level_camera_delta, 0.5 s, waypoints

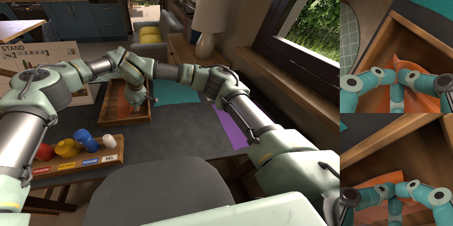R -166 429 429, -22 95 21, -78 -4 -62, 1, tips 0 -9 144, 6 2 143, -10 4 145. L -200 428 635, -2 83 56, 94 20 -27, 2, tips 0 10 144, 7 -4 144, -8 -4 143. Base. Head -10 48. Camera 472, 0 75 66, 100 0 0

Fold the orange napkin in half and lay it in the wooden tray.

R508509500500500498499t500501499i497500498m506499497 L507508501500500500498t500499499i497502498m503501498 B500500500 E500500
